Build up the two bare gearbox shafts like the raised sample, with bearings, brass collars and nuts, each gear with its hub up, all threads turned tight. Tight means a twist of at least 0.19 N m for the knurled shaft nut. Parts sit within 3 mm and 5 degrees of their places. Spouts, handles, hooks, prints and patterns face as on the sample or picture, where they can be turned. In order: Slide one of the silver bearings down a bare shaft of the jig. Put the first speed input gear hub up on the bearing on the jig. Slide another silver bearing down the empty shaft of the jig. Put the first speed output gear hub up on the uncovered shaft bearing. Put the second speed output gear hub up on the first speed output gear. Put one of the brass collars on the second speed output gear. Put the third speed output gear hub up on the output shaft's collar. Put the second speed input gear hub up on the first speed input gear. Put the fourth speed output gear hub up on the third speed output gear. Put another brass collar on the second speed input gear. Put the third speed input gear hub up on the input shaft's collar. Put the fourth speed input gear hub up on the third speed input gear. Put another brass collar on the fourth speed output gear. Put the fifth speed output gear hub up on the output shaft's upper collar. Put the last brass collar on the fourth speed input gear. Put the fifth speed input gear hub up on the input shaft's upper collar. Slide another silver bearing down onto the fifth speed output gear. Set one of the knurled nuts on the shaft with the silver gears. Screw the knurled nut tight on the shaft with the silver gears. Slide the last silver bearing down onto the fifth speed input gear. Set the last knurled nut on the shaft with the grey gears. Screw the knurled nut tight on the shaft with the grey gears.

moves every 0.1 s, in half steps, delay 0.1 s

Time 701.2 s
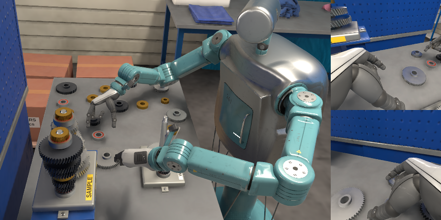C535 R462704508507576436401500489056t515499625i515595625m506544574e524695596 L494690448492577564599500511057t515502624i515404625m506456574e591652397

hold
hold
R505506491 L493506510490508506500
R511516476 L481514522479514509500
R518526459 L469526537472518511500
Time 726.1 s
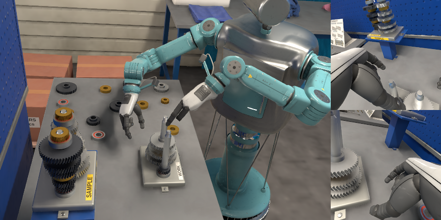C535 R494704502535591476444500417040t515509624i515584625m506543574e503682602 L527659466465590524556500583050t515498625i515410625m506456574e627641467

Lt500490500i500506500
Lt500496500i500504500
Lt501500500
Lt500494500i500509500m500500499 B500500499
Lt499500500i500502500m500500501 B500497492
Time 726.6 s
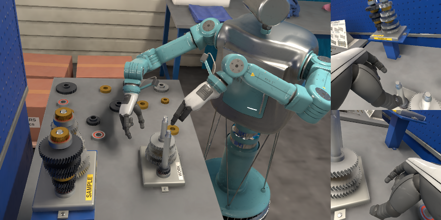C535 R494704502535591476444500417040t515509624i515584625m506543574e503682602 L527658465465591524556500583040t516492625i515417625m506456574e627640467

Lt500492500i501507500m500500499 B499491480
Lt500501500i500496500m500500501 B498484465
B497478452
B496473442
R499500502 Li500498500 B495470435
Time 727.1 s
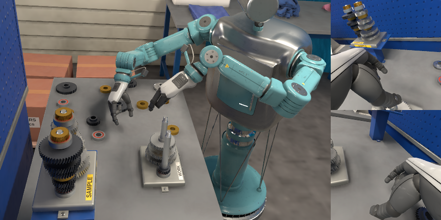C535 R476704530531591471433500426040t515509624i515584625m506543574e500682628 L504659489469590529568500574039t515490625i515417625m506456574e603640476

B495469430
B495468429
B495469430
B495471435
B496474443
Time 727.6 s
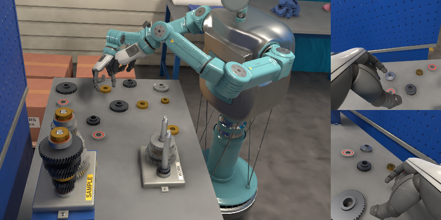C535 R454704592522590463414500448040t515509624i515584625m506543574e504682675 L469659544479591536586500551040t515491625i515416625m506456575e563640501

B497479454
B498485466
B499491479
hold
hold
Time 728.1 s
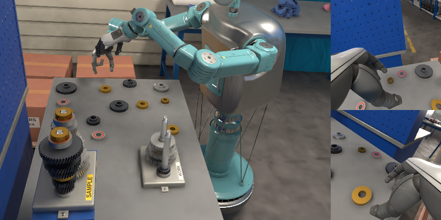C535 R451704613518590461410500457040t515509624i515584625m506543574e509682695 L461658564482591538590500543040t515491625i515416625m506456575e548640514

hold
hold
hold
R502508492 L496512493503508497500
R507516483 L492528483508516492500
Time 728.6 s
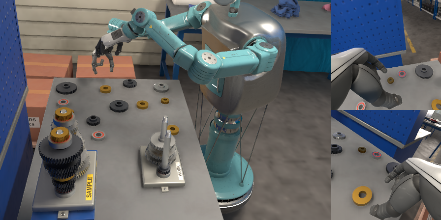C535 R451705611518591462410500456040t515509624i515584625m506543574e509683694 L461660562485590540592498540040t515491625i515416625m506456575e549641514

R510526472 L487546473513520491500
R512534464 L484560468513522489500
R513538460 L480574461511522489500
R512538464 L479584457511520491500
R506530477 L479588455508514494500
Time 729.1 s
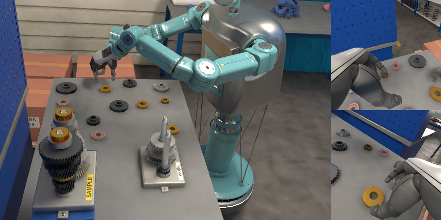C535 R454714602519591462410500456040t515509624i515584625m506543574e510687688 L457678553502586551597485521040t515491625i515416625m506456575e548651514

R504524487 L479588455505508497500
L481586457500502500500
L483586458497494503500
R500500500 L485588458492488506500
L486588461489482509500e513534491
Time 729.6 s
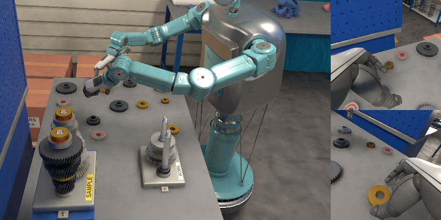C535 R455716601518591462410500456040t515509624i515584625m506543574e510689687 L452700542500586551596486523040t515491625i515416625m506456575e548661517

L490578470487478511500
L494566478487476511500
L497550489487476511500
L499534496489480509500
L500516500
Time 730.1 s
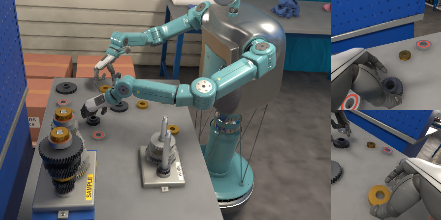C535 R455716601518591462410500456040t515509624i515584625m506543574e511689687 L450716537483591539590499543040t515491625i515416625m506456575e552668514

hold
L501500498500498500500
hold
hold
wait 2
R500514500 L500514500
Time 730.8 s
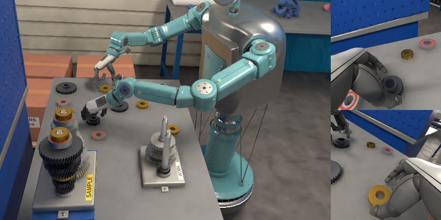C535 R455716601518591462410500456040t515509624i515584625m506543574e510689687 L450716537481591538590500544040t515491625i515416625m506456575e553669514

R501524498t500502500i500497500 L501524498500502500500t500498500i500503500
R501522498500498500500t500508500i500491500 L501524498t500492500i500509500
R500512500t500511500i500489500 L500512500t500489500i500511500
Rt500504500i500495500 Lt500496500i500504500m500500499
R500502500t501515498i502485498m500500498 Lt501485498i502515498m500500497
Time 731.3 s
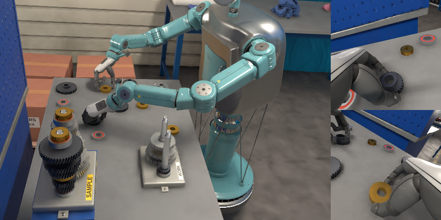C535 R455720600519591462410500456031t515515625i515578625m506543574e511690687 L450720537482591538590500544031t515485625i515422625m506456575e553670515

Rt503530493i504470492m500500497 Lt502471493i503529492
Rt503538488i505463487m500500497 Lt504462488i505537487m500500497
Rm500500497 Lm500500497
Rt504540487i504460485m500500497 Lt504460487i503540485m500500497
R502492499t504538487i501460485m500500497 L501492496500504500500t505461487i496540484m500500497
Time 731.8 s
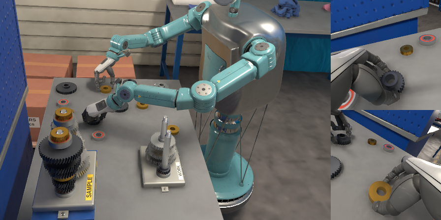C535 R455720600519591462410500456027t514518624i520576626m506543570e511690686 L450720537482591538590500544027t513482624i526424626m506456570e553670515

R505482495t506537488i502462486m500500497 L505482491499508502500t508461487m500500497
R510462486500498500500t505532491i504467490m500500497 L516466482499512502500t509463488i502538487m500500497
R519444476t505527493i503472492m500500497 L527452470500514500500t507468491i504532491m500500497
R534428462500496500500t503523495i503477495m500500497 L542440456500516500500t503473493i504527493m500500497
R543422452t502520496i502480496 L552434446500516500500t500478495i504523495m500500497
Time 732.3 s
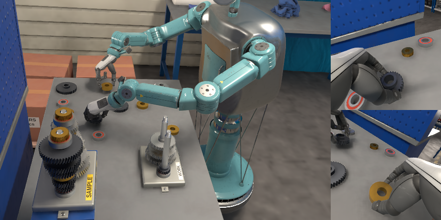C535 R459710595520591462411500454028t516517624i515576625m506544565e509688684 L456711530486591539594500534029t519483625i515424625m506456565e558667507

R547418445500498500500t502518497i502481497m500501498 L557432439500516500500t498480496i502521496m500499498
R549420445500498500500t501517497i502482497 L559434438500516500500t498481496i503520496e551468446
R551420446500496500500t501519497i502480496m500501499 L559436438500514500500t499480496i503521496
R551422444t502522496i503478495 L561436438502514499500t501477495i504524495
R550422441500498500500t502525495i503475494 L561438436502516499500t501472493i504529492
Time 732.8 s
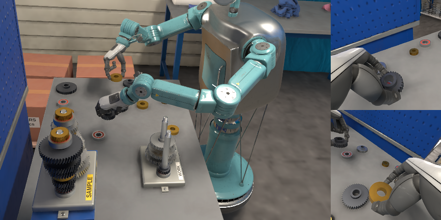C535 R471690582520591463412500452029t515516624i515576626m506545563e503681671 L470695516490591541598501522030t516484624i515423625m506455563e572660493

R550424441500498500500 L560440436500516500500t501468491i504533490
R551424444500496500500t503526494e482454437 L560442436500516500500t502467491i504534490
R551424444t503525494e487450436 L561442436501516498500i505533490
R549424445e491446435 L564442435501514498500t502468492i505532491
R546428446500498500500e487432449 L562444434500514500500t502470493i505530492
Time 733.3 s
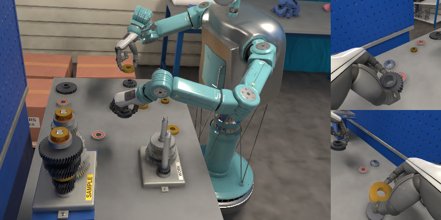C535 R485668565521591464413500450029t515517624i515576626m506545563e499669654 L488678497497591542600500506029t515484625i514424625m506455563e583654486

R539440457500496500500e486430467 L562446434500516500500t502472493i505528493
R528456468t502524495i503476494e491442481 L563450432500516500500t501474494i504525494
R515476483e496466491 L564450433500512500500t501476495i503524494
R505490495 L567454432501510498500
R499498502498500499500 L569460430
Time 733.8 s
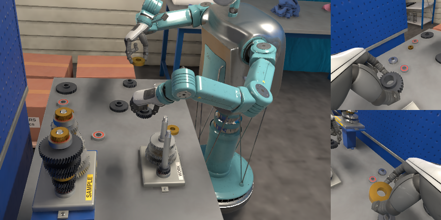C535 R492659558521591464414500449029t515517624i515576625m506545563e497657648 L504666481501591542600501495030t515484625i514424625m506455563e589648483

R498500501t502523495i503477494 L567468432
L561488438
L549508449t501473494i504527493
Rt502524495i503475494 L530524469t501472494
Rt502526494i503474493 L512526487t502472493i504528492
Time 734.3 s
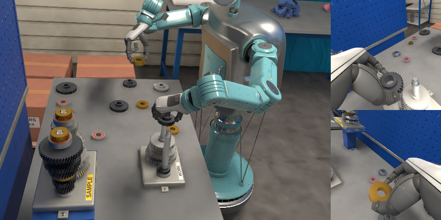C535 R492659558522591464414500449029t515517624i515576625m506545563e497657649 L520664464503590543600500493030t514484624i514424625m506455563e594646482

L503516497498502499500
hold
hold
hold
L498510501500498500500
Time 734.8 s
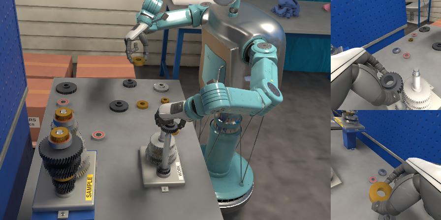C535 R491659558522591464414500449029t515517624i514576625m506545563e497657649 L520666464503591542600500493030t514484624i514424625m506455563e594646482

Rt502525495i504475494 L498522501
L499530502e513508497
L500532500
L500534500
L500538500
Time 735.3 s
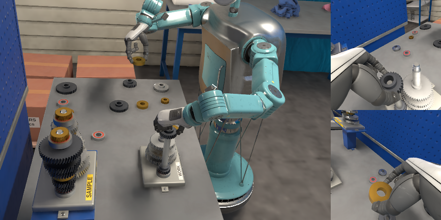C535 R492659558522591464414500449029t515516625i516576625m506545563e497657649 L520675464503591542600500493030t514485624i514425625m506455563e596649481

Rt503526494i502474493 L500552500
L500568500t502470493
L499588502
L500600500
L500592500
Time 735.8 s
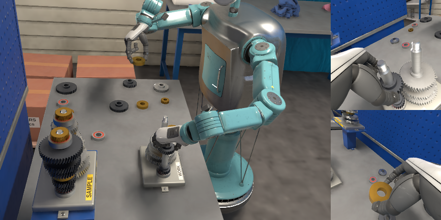C535 R492659558522591464414500449029t515516624i515576625m506545563e497657649 L520694464503591542600500493030t514485624i514425625m506455563e599657482

L500572500
L500546500
L500528500t502478496i503521496
L500514500t501493499i501507499
Lt500501500i500499500
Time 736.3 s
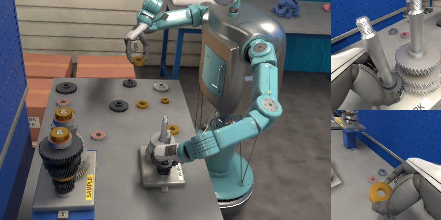C535 R491659558522591464414500449029t515516624i515576625m506545563e497657649 L520706464503591542600500493031t514485624i514424625m506455563e598662483

L499502502t500501500i500499500
Rt503525494i503475494 Lt500501500i500499500
Lt500502500i500498500
Lt500505500i500494500m500500502
Lt501507500i501492500m500501506
Lt501504500i501494500m500502507
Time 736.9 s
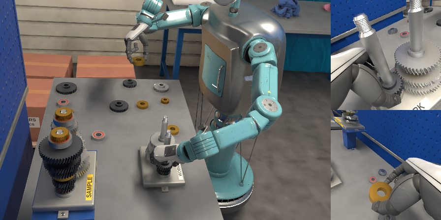C535 R491659558522591464414500449029t515517624i515576625m506545563e497657649 L520706464503591542600500493042t514492624i515416625m506456567e598662483

Lt501501500m500501507
Lm500500505
L501498498t500499500m500500504
Lt500499500
hold
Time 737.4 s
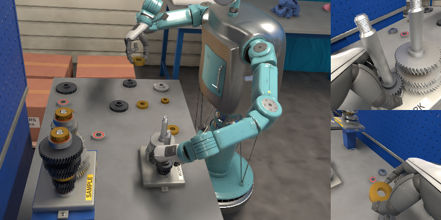C535 R491659558522591464414500449029t515517624i515576625m506545563e497657649 L520706464503591542600500493041t515492624i515415625m506457574e598662483

hold
L500492500
L500480500e503488497
L502460501e506478493
L502442501
L500418500
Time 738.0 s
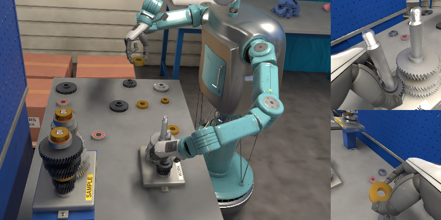C535 R491659558522591464414500449029t515517624i515576625m506545563e497657649 L520696464503591542600500493041t515492624i515415625m506457574e599658482

L500400500
L500392500
L501394504
L500414529501502504500
L501440556502504507500
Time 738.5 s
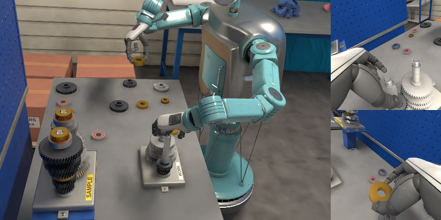C535 R491659558522591464414500449029t515517624i515576625m506545563e497657649 L520672466502591542600501493041t515492624i515415625m506457574e598650481

L502470582501506511500e554500492
L502494598503506513500t500503500i500497500e566502494
L503510609504506514500t500508500i500492500
L502516611504508514500
L503518609504508514500
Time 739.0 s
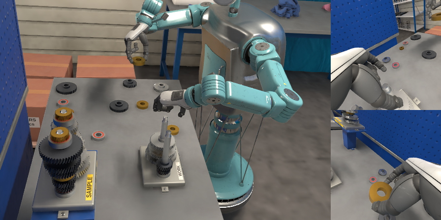C535 R492659558522591464414500449029t515517624i515576625m506545563e497657649 L520670492494590543598512488051t515498624i515408625m506457574e613651480

L503522607504508516500
L501524606502508515500
L501526606503506513500
L502528604503506511500
L502528604504506509500
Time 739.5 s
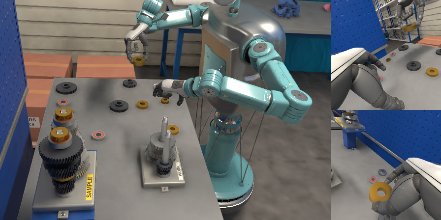C535 R491659558522591464414500449029t515517624i515576625m506545563e497657649 L520677523486588546595525481053t515500624i515407625m506457574e619652480

L500528604502504507500
L500530604501502504500
L500532604
L501534602e451528503
L501536602501500498500e440534508
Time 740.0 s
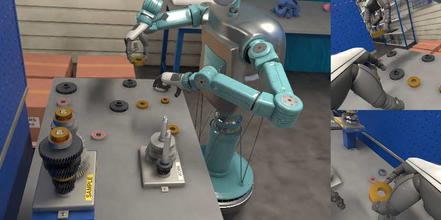C535 R491659558522591464414500449029t515517624i515576625m506545563e497657649 L521686551485587546594527480053t515500624i515407625m506457574e611658480

L501536602501498496500
L499538601500496494500
L497538599498494493500
L497540599498494491500
L497540599499494489500
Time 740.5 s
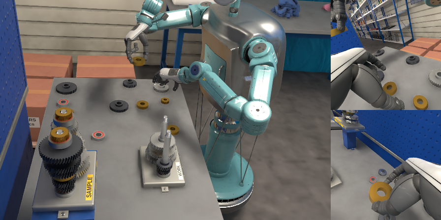C535 R491659558522591464414500449029t515517624i515576625m506545563e497657649 L521695575488588545596522483053t515500624i515407625m506457574e589673489

L497544599499494487500
L498546597497492487500e418556579
L500548598497492487500
L499550593497492487500
L500548581497494487500
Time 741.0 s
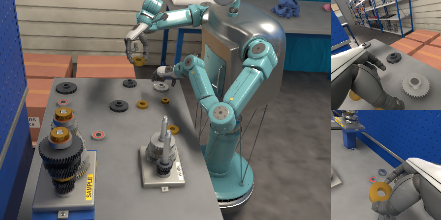C535 R491659558522591464414500449029t515517624i515576625m506545563e497657649 L521709603497590543599508490053t515500624i515407625m506457574e569689510

L498544566497494487500
L498536545499494489500
L499528525500496492500
L501516511499498496500
hold
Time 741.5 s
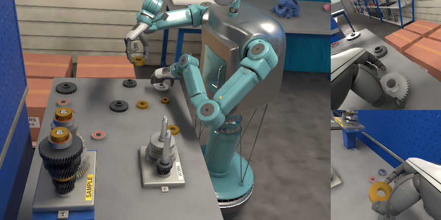C535 R492659558522591464414500449029t515517624i515576625m506545563e497657649 L521716612503591542600500493053t515500624i515407625m506457574e565695522

hold
hold
L498512499
L498524499502500501500t500497500i500504500e508504494
L500522500t500492500i500509500
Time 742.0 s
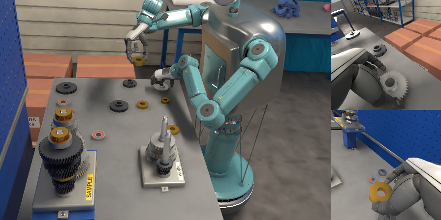C535 R491659558522591464414500449029t515517624i515576625m506545563e497657649 L520719612503591542600500493052t515499624i515408625m506457574e566695522

L501512498t500496500i500504500
Lt501484500i501516500m500500498
Lt501469497i502530497m500500497
L500502500t502458492i503541492m500500497
Lm500500497
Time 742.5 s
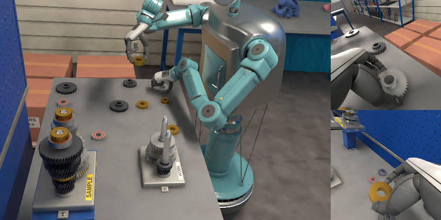C535 R492659558522591464414500449029t515517624i515576625m506545563e497657649 L520720612502590543600501493043t515493625i514414625m506457571e566695521

Lt503457491i505541491m500500497
L500502500m500500497
L501494498499502498500i505541490m500500497
L500482494500506500500
L499464481501508502500m500500497
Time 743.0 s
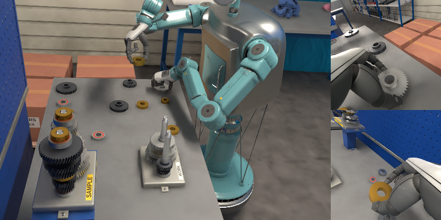C535 R491659558522591464414500449029t515517624i515576625m506545563e497657649 L520719611504591542600500491043t515493625i514414625m506457567e566694521

L498448464500510500500
L498436441500510500500
L496434424500510500500t503459491i506540491m500499498
L498436412500510500500
L498440410500510500500e538438423
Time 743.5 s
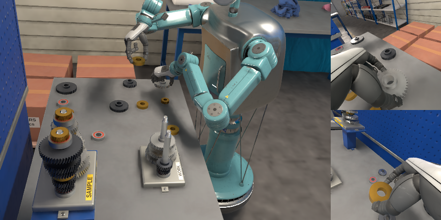C535 R491659558522591464414500449029t515517624i515576625m506545563e497657649 L520702592508591542598500482043t514493625i516414625m506456563e569683506

L499444408500510500500e547438428
L497446406500510500500e553442436
L498450404500510500500t504462492i502538492m500499499e557448443
L498452404500510500500t504464493i502536493
L498452404501510498500t505465494i503535494
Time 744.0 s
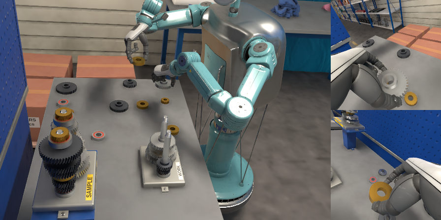C535 R491659558522591464414500449029t515517624i515576625m506545563e497657649 L519690569511591541596501474044t514493624i514414625m506455562e583668489

L498452404501510498500t504466494i504534494
L498456404500510500500t503467495i503533495
L498456402500510500500i502532495
L498456402500510500500t503468495
L498458402500510500500t503467495
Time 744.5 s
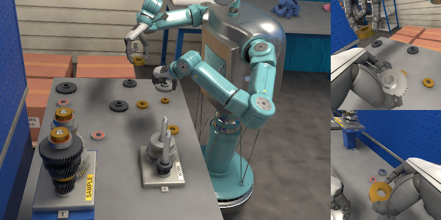C535 R491659558522591464414500449029t515517624i515576625m506545563e497657649 L519678543514590540594501465044t514493625i515414625m506455562e594660483

L498460402498510499500
L497460399498510499500i503533494
L497462399500510500500
L499466400500510500500t503466494i503534494
L499466400498510499500t504462493i505538493
